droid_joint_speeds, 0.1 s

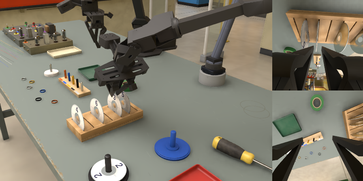R joints 44 32 50 -1 97 54, 428 -118 188, 1 0 -100, 17 99 0, 66. L joints 37 26 84 27 50 -57, 450 86 94, 9 -50 -86, 99 17 0, 17. Camera 708 737 444, -40 -80 -44, -89 45 0

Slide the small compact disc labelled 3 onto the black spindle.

[0.00, 0.00, 0.00, 0.00, 0.00, 0.00, 0.00, 0.00, 0.08, 0.05, 0.04, -0.13, -0.04, 0.78]
